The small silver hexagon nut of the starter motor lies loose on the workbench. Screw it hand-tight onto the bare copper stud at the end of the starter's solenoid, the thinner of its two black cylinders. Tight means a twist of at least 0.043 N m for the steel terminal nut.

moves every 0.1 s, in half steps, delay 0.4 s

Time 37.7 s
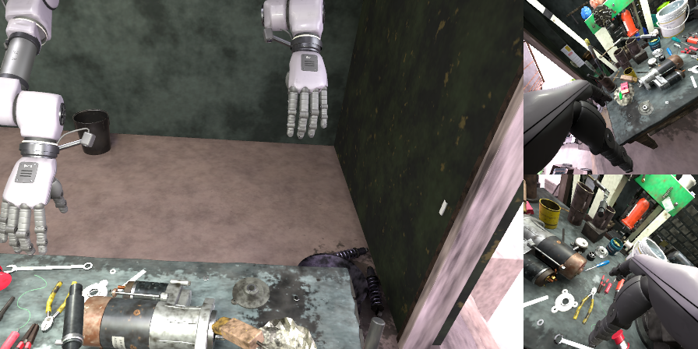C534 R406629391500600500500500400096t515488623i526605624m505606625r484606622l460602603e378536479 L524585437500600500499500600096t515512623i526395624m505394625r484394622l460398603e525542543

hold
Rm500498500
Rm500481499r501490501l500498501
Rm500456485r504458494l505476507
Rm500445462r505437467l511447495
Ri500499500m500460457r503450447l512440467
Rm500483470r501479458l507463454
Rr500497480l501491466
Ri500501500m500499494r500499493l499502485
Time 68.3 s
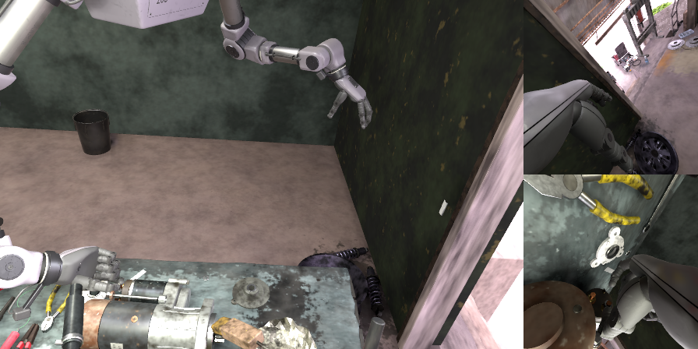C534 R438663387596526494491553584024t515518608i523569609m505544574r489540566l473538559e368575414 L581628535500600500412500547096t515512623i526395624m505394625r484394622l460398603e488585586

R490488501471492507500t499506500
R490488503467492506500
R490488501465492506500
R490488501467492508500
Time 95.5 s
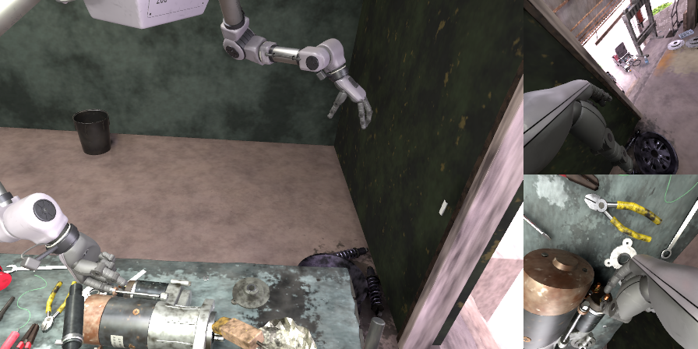C534 R436663387592535486469591527005t517532624i522562625m505543574r489540566l473538560e356564419 L581628535500600500412500547096t515512623i526395624m505394625r484394622l460398603e488585586

R502502502518510482500
R502502502521514478500
R502502500521516476500
R502502500521516476500t500499500
R502500500521514478500t501499500
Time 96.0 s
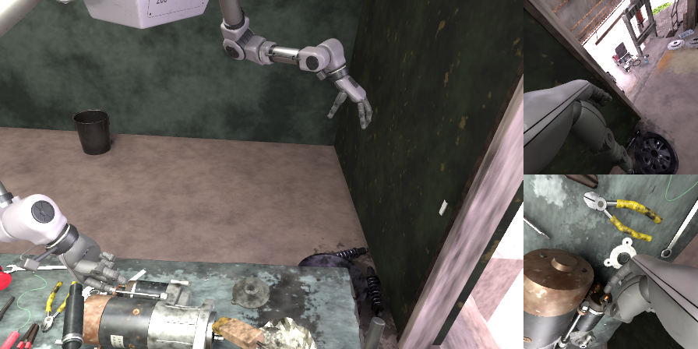C534 R436663387593533485472591530005t514532624i522562625m505543574r489540566l473538560e356565420 L581628535500600500412500547096t515512623i526395624m505394625r484394622l460398603e488585586

R502500500516510482500
R502500500512508485500
R502502500
R502502500502502498500
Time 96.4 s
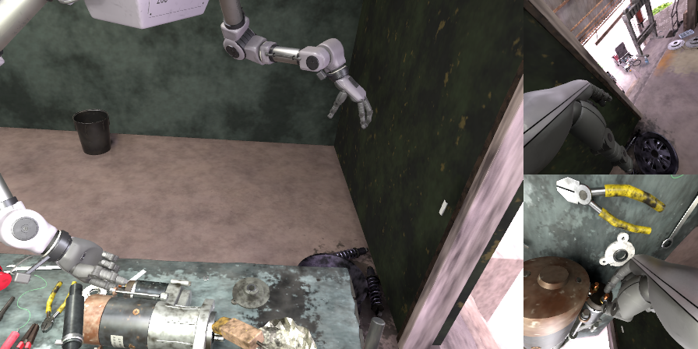C534 R437663387596519479493588547006t513531625i522562625m505543574r489540566l473538560e358570425 L581628535500600500412500547096t515512623i526395624m505394625r484394622l460398603e488585586

R502500500502500498500t501500500
hold
Ri500501501
hold
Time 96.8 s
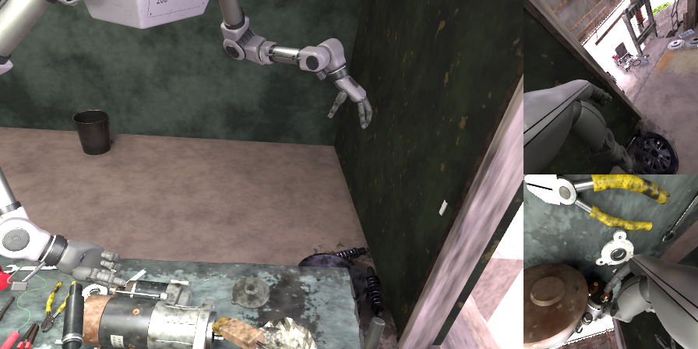C534 R437663387596511474505583555007t514531625i522561625m505543574r489540566l473538560e361573427 L581628535500600500412500547096t515512623i526395624m505394625r484394622l460398603e488585586

hold
Ri500502500
R504500500498500500500
R502500500488500501500
R500502500476498501500
R500502500470496503500
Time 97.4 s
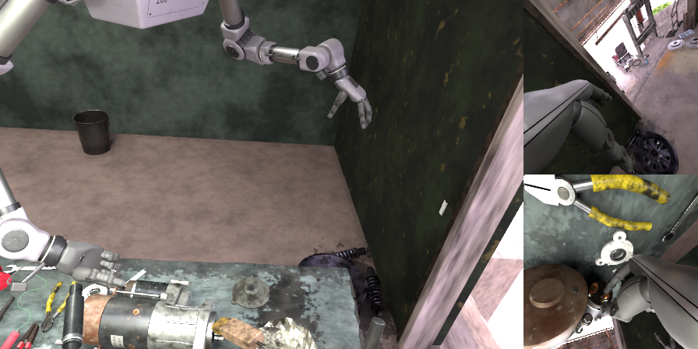C534 R437663387596511475505583556007t515531625i522561626m505543574r489540566l473538560e361573427 L581628535500600500412500547096t515512623i526395624m505394625r484394622l460398603e488585586

R500502500472498503500
R500502500484500500500i500501501
R500502500494500499500
hold
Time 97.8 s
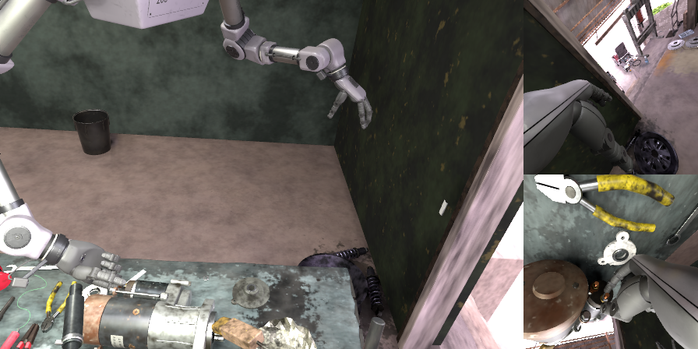C534 R437663387596508475504589545007t515531625i522562625m505543574r489540566l473538560e360573429 L581628535500600500412500547096t515512623i526395624m505394625r484394622l460398603e488585586

hold
hold
Rt500503499i500496499
Rt500506499i499493499
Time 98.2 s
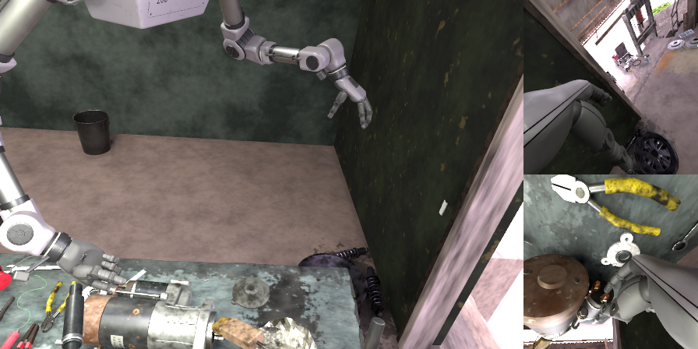C534 R437663387597506475503593535007t515531625i522563626m505543574r489540566l473538560e360573432 L581628535500600500412500547096t515512623i526395624m505394625r484394622l460398603e488585586

R500498500t500506500
Ri500495500
Rt500503499i499495498
Rt501512495i499485493m500500497r500500498l500500498
Rt502520491i498477488r500500497
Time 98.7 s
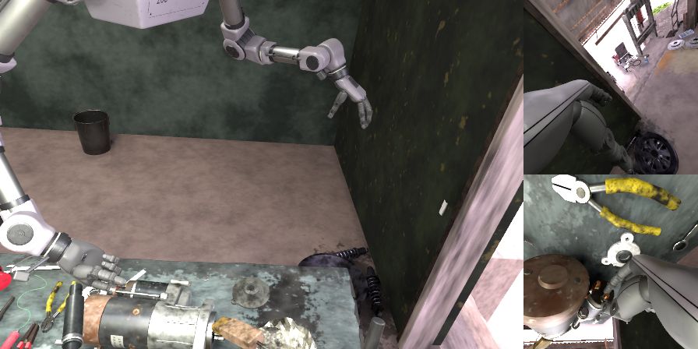C534 R437663387597506475503593535002t515534624i521559626m505543574r489540566l473538560e360573432 L581628535500600500412500547096t515512623i526395624m505394625r484394622l460398603e488585586

Rt503522490i498475487m500500497r500500497l500500497
Rt504521491i498475488m500500497r500500497
Rm500500497r500500497l500500498
Ri498476488m500500497r500500497l500500498
Rt506520492i498475488m500500497r500500497l500500498
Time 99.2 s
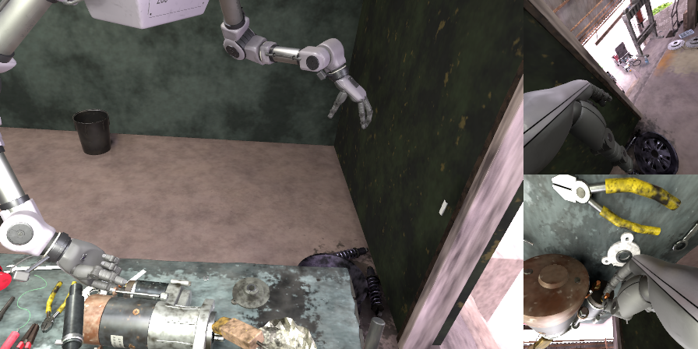C534 R437663387596506474503593535000t514538623i521557625m505544572r489540564l473538558e360573432 L581628535500600500412500547096t515512623i526395624m505394625r484394622l460398603e488585586

hold
Rm500500497r500501497l500501498
hold
hold
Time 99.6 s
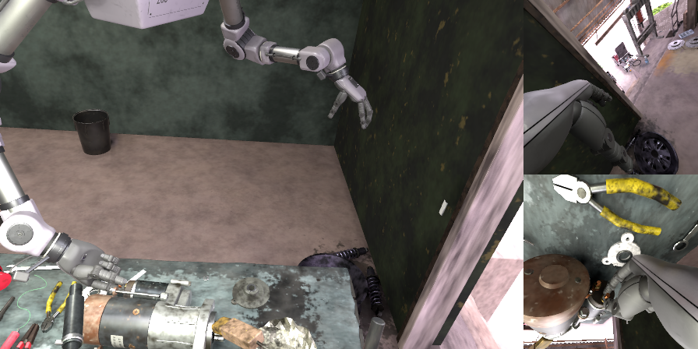C534 R437663387596506474503593536000t513538623i521557625m505544568r489540560l473538555e360573432 L581628535500600500412500547096t515512623i526395624m505394625r484394622l460398603e488585586

R500500500508500499500t506520492m500501498r500501499l500501498
R500498500518500498500
R498498500520500498500
R500498500520500498500
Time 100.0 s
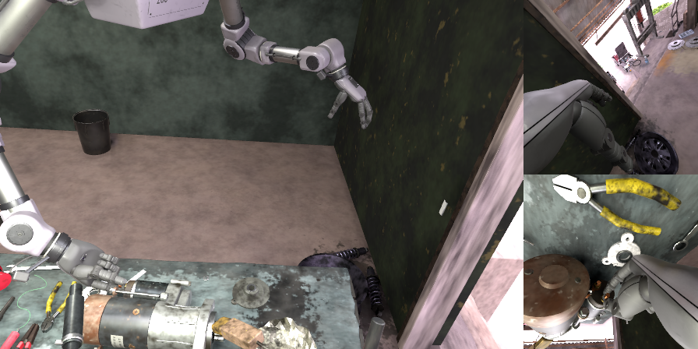C534 R437663387596506474503593535000t513538623i521557625m505544565r488541557l473539553e360573432 L581628535500600500412500547096t515512623i526395624m505394625r484394622l460398603e488585586

R500498500520500498500
R500498500520498500500t507521491i498475487r500501500l500501500
R500498500512498499500
hold
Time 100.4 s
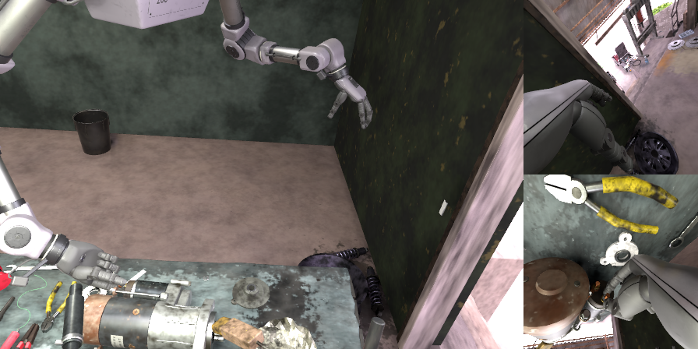C534 R437663387597508475504589545000t513538623i521557625m505545563r488542556l472539551e360573429 L581628535500600500412500547096t515512623i526395624m505394625r484394622l460398603e488585586

hold
hold
R498498500508500499500
R498498500514500500500
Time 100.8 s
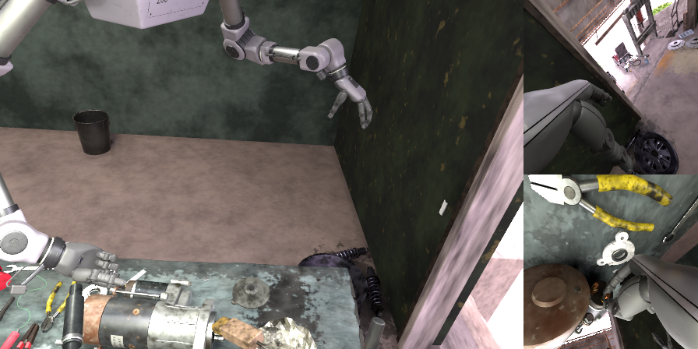C534 R437663387597511477504582556000t513538623i521557625m505545563r488543556l472540551e361573426 L581628535500600500412500547096t515512623i526395624m505394625r484394622l460398603e488585586

R500498500516500500500t508521491
R498498500516500500500
R498498500510500499500
hold
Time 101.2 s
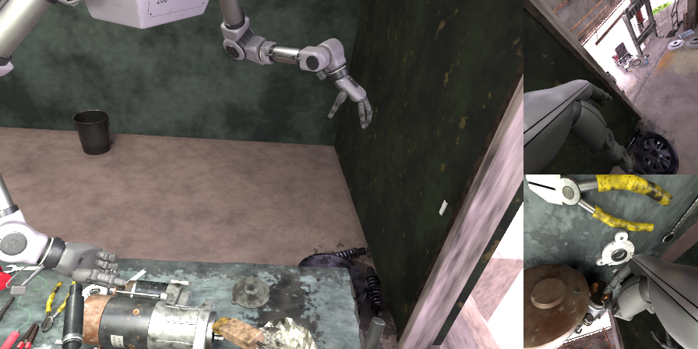C534 R437663387597511477505580560000t513538623i521557625m505545563r488543556l472540551e362573425 L581628535500600500412500547096t515512623i526395624m505394625r484394622l460398603e488585586

hold
hold
hold
hold
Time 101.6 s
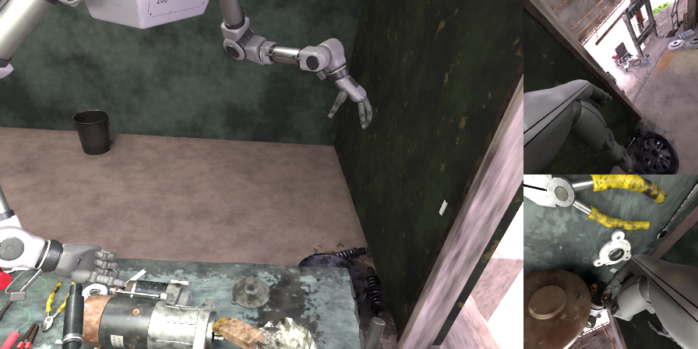C534 R437663387597513478505574567000t515537623i521557625m505545563r488543556l472540551e362574423 L581628535500600500412500547096t515512623i526395624m505394625r484394622l460398603e488585586

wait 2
R498498498506500499500
R498498498512500499500
R498498498516500500500
R498498498514500498500
R498498498508500499500
hold
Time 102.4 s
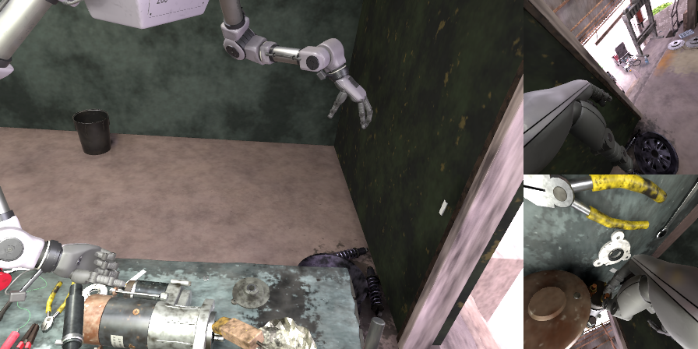C534 R437663387597513479505572569000t515537623i521557625m505545563r488543556l472540551e363574423 L581628535500600500412500547096t515512623i526395624m505394625r484394622l460398603e488585586

hold
hold
R498500500506500499500
R498500500512500497500
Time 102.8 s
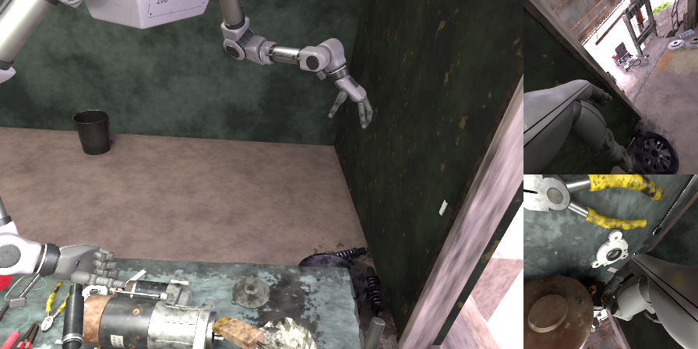C534 R437662387597514480506566575000t515537623i521557625m505545563r488543556l472540551e364575421 L581628535500600500412500547096t515512623i526395624m505394625r484394622l460398603e488585586

R500500498514500500500
R500498498514500500500
hold
hold
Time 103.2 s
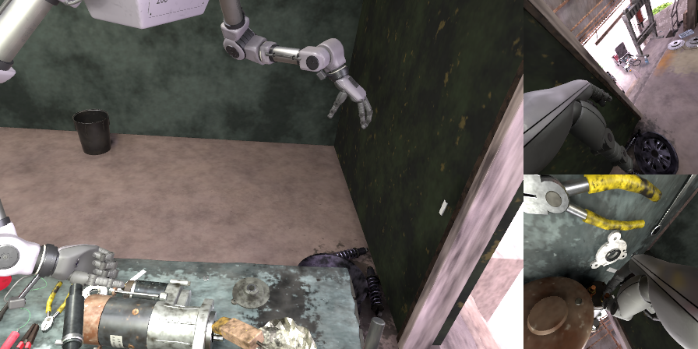C534 R436662387597514481506562578000t515537623i521557625m505545563r488543556l472540551e365575421 L581628535500600500412500547096t515512623i526395624m505394625r484394622l460398603e488585586

R500500500506500499500
R502500498512500499500
R502500498514500500500
R502500498514500500500
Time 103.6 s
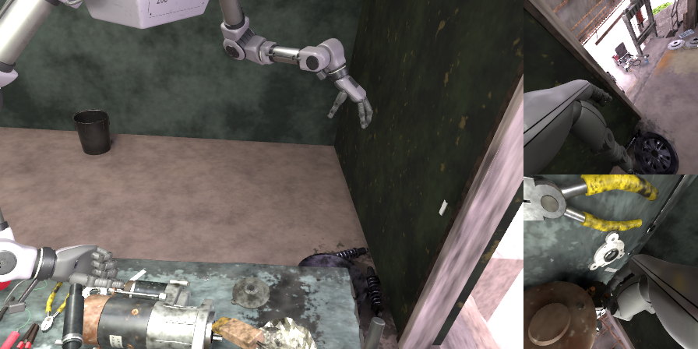C534 R436662387597516481506557582000t515537623i521557625m505545563r488543556l472540551e366576420 L581628535500600500412500547096t515512623i526395624m505394625r484394622l460398603e488585586

R502500500508500499500
hold
hold
R502500500506500499500
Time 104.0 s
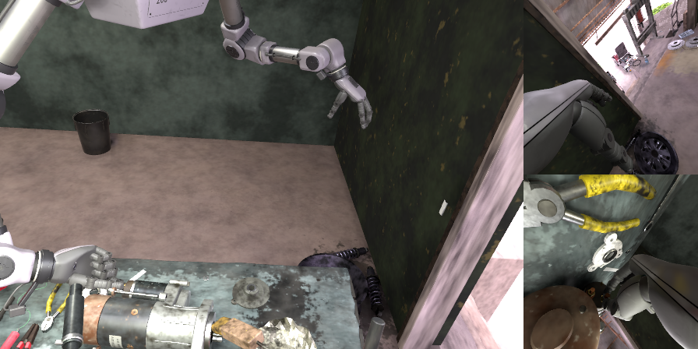C534 R436662386597517483507549587000t515537623i521556625m505545563r488543556l472540551e368577419 L581628535500600500412500547096t515512623i526395624m505394625r484394622l460398603e488585586

R502498498512500499500
R500498498514500500500
R500500498514500500500
hold
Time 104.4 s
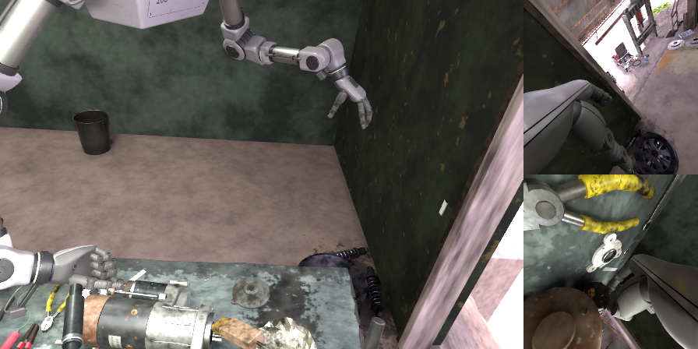C534 R436662386597517483507548588000t515537623i521556625m505545563r488543556l472540551e369578418 L581628535500600500412500547096t515512623i526395624m505394625r484394622l460398603e488585586

R502500500
hold
hold
R502500500508500499500
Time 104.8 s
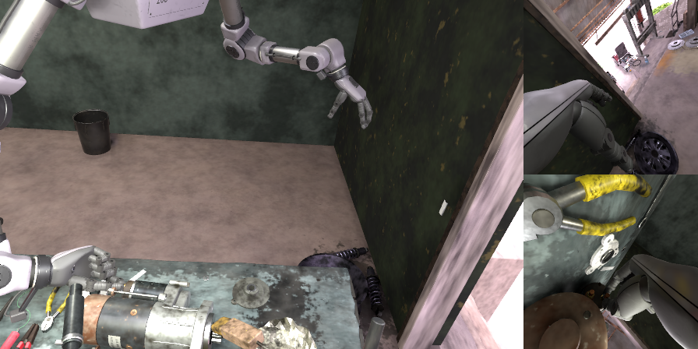C534 R436662386597518485507538592000t515537623i521556625m505545563r488543556l472540551e371579417 L581628535500600500412500547096t515512623i526395624m505394625r484394622l460398603e488585586

R502500500514500500500
R502500498514500500500
R502500498512500499500
R502500500508500499500
hold
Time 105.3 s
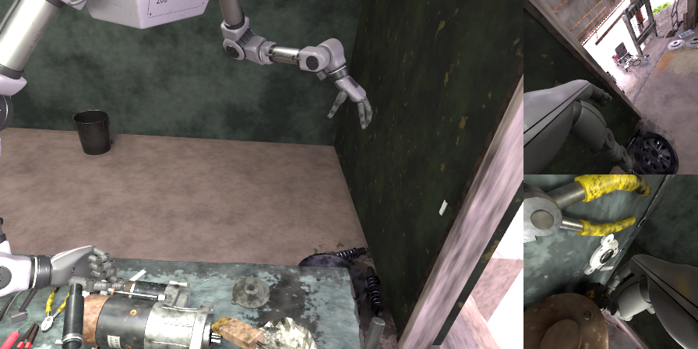C534 R436662386597518486508534594000t515537623i521556625m505545563r488543556l472540551e373580416 L581628535500600500412500547096t515512623i526395624m505394625r484394622l460398603e488585586

hold
Rt505517494i498481491
Rt502506499i500493498
Rt500499500i500501500
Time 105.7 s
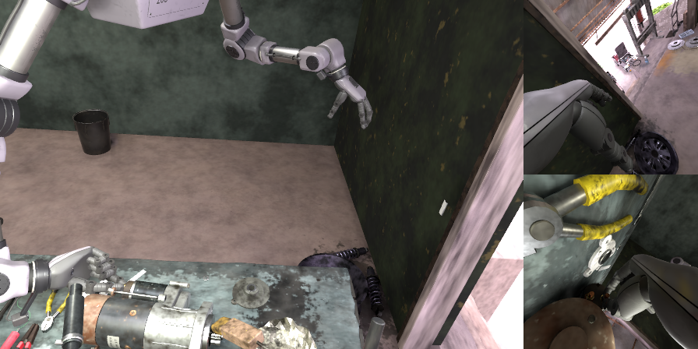C534 R436662386597519487508528596000t514537623i521556625m505545563r488543556l472540551e375582416 L581628535500600500412500547096t515512623i526395624m505394625r484394622l460398603e488585586

hold
Ri500501500
Rt500499500
Rt500497500i500503500
Rt500496500i500504500
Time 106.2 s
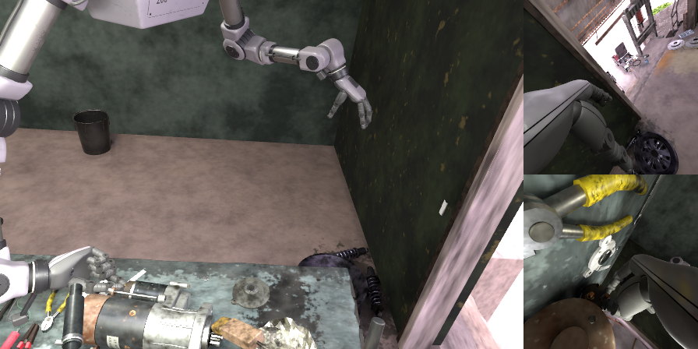C534 R436662386597519487508527596001t514535624i521558626m505545563r488543556l472540551e375582416 L581628535500600500412500547096t515512623i526395624m505394625r484394622l460398603e488585586

Ri500503500
Rt501496500
hold
hold
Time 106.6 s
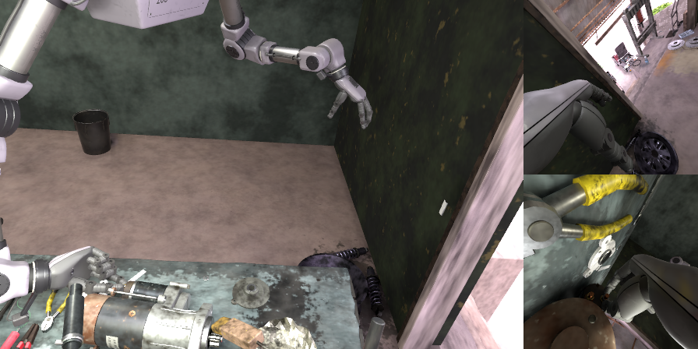C534 R436662386597519487508527596005t514533623i522561626m505545563r488543556l472540551e375582416 L581628535500600500412500547096t515512623i526395624m505394625r484394622l460398603e488585586

hold
hold
Rt500499500
hold
R502500498t499500500
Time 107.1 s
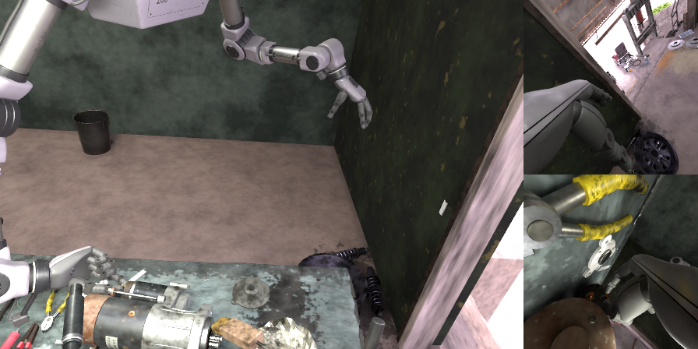C534 R436662386597519487508527596008t515530623i522562626m505545563r488543556l472540551e375582416 L581628535500600500412500547096t515512623i526395624m505394625r484394622l460398603e488585586

hold
hold
R502500500
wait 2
R500500500494498501500t499500501
R498500502485496504500t499501501
R496500500477494507500
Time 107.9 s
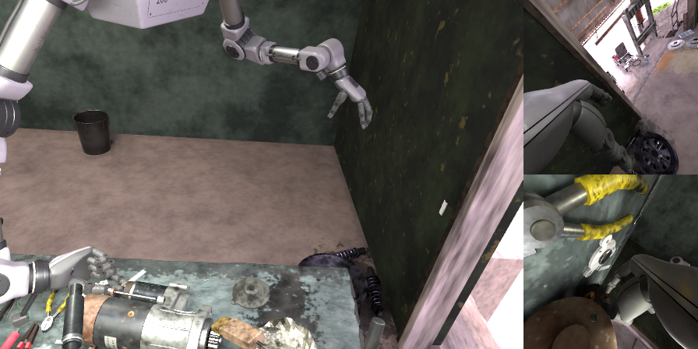C534 R436662386597519487508527596008t515531623i522562626m505545563r488543556l472540551e375582416 L581628535500600500412500547096t515512623i526395624m505394625r484394622l460398603e488585586

R496500500473494509500t500501500
R496498500469494511500m500499503r500499503l500499502
R496498500469494511500t501499500m500499507r500498506l500499504
R494500497469494511500i500501500m500498507r500497507l500499504
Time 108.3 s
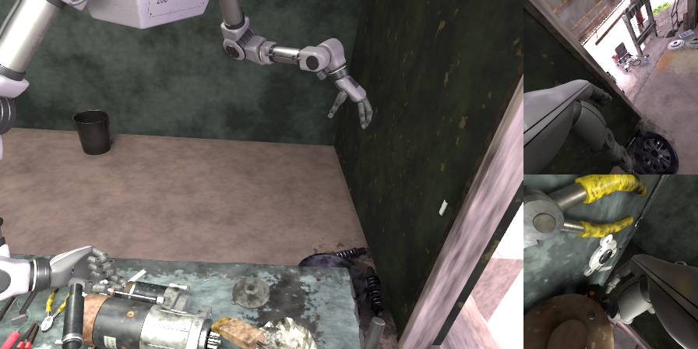C534 R436662386597520487505535594007t514531624i522562626m505545563r488543556l472540551e373580416 L581628535500600500412500547096t515512623i526395624m505394625r484394622l460398603e488585586

R496500498469494511500m500500506r500499505l500499505
R496500498469492511500m500500504r500500504
R496500498469492511500m500501503l500499503
R498500498469494511500l500499502
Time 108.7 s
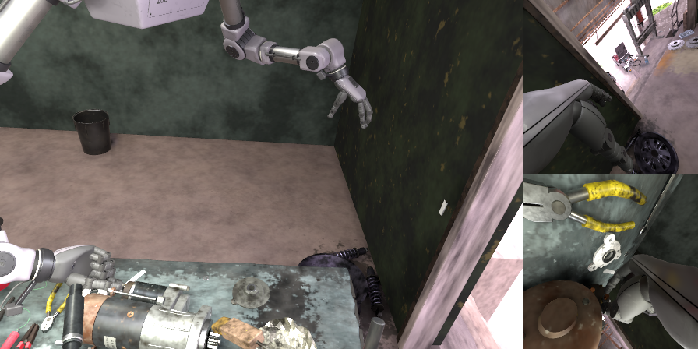C534 R435662386596525487497558582007t515531624i522562626m505543569r489540562l473539555e364573416 L581628535500600500412500547096t515512623i526395624m505394625r484394622l460398603e488585586

R498500498468494513500m500500501
R500500498468494513500
R500500496469494511500
R502500498469494511500
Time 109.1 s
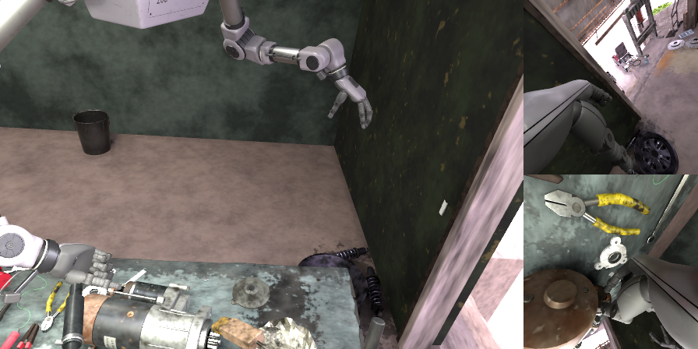C534 R434663385595529485487575565007t515531624i522563626m505544573r489540565l473538559e359568417 L581628535500600500412500547096t515512623i526395624m505394625r484394622l460398603e488585586

R502500498469494511500
R504498498473494509500
R506498499479494506500
R512494497488498503500
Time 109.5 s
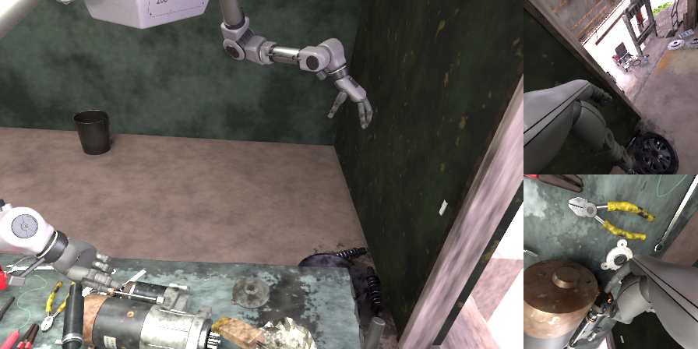C534 R434663384593533483478586547007t515531624i522563626m505543574r489540566l473538559e357565417 L581628535500600500412500547096t515512623i526395624m505394625r484394622l460398603e488585586

R514490502496500502500
R516486518
R510494535
R493512529
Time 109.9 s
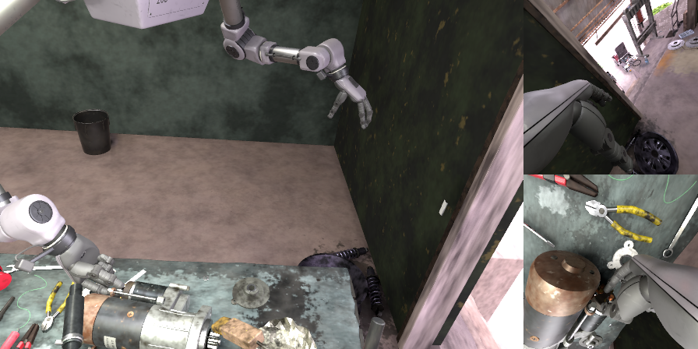C534 R435662384592535480471591529008t515531624i522564626m505543574r489540566l473538559e355564419 L581628535500600500412500547096t515512623i526395624m505394625r484394622l460398603e488585586

R481526508i499495499
R483522476i500499500
R493510459
R506490468t502501500
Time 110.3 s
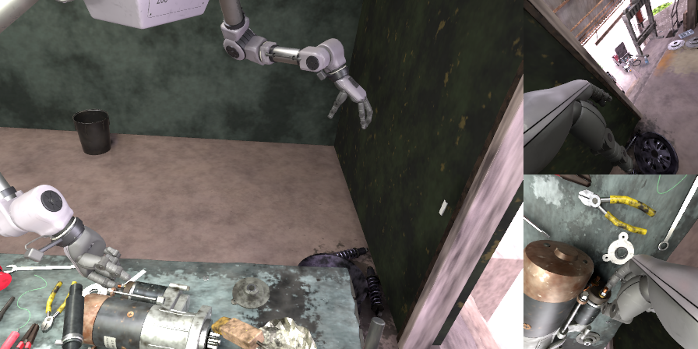C534 R437662389591535480471592528008t515531624i522564626m505543574r489540566l473538559e354564421 L581628535500600500412500547096t515512623i526395624m505394625r484394622l460398603e488585586

R519474494
R522474519
R514486536
R497512530i500497499
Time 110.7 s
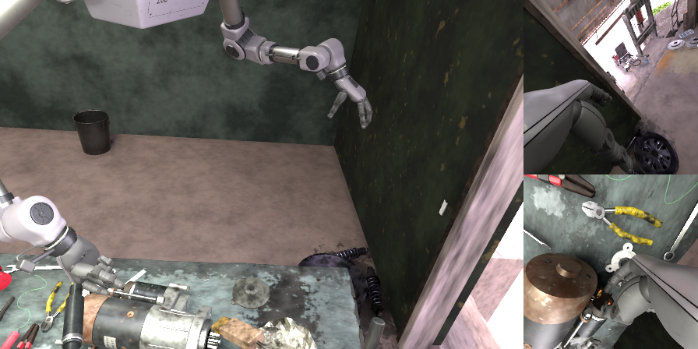C534 R435664384592535480471591528008t514531624i522565626m505543574r489540566l473538559e356565419 L581628535500600500412500547096t515512623i526395624m505394625r484394622l460398603e488585586

R483528508i500495498
R482524478i500499499
R490508461
R506490468i500501501
